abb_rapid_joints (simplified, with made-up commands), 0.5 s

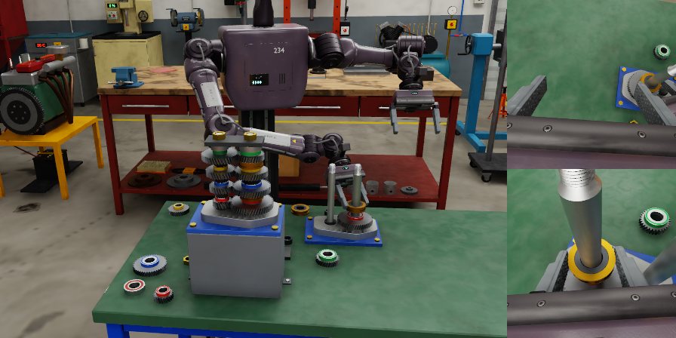R joints 49 -3 -98 78 24 -77 -109, 510 177 100, 81 7 -58, 9 -100 1, 56. L joints 135 105 -121 128 -66 -9 -80, 472 370 299, 65 -14 -74, -21 -98 0, 110. Torso joints 779. Base. Camera 1747 -346 719, -92 16 -36, 18 98 -2
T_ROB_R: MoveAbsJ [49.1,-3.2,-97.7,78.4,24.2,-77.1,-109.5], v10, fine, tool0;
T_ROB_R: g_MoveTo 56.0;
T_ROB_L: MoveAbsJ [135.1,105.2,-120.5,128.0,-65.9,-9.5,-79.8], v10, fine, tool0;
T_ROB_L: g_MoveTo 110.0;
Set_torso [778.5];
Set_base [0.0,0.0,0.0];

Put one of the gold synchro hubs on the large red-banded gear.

T_ROB_R: MoveAbsJ [48.1,-3.9,-98.9,75.5,24.1,-74.9,-108.2], v40, fine, tool0;
T_ROB_R: g_MoveTo 70.0;
T_ROB_L: MoveAbsJ [135.1,105.1,-120.6,128.0,-65.8,-9.4,-79.8], v10, fine, tool0;
Set_base [0.0,0.1,0.0];
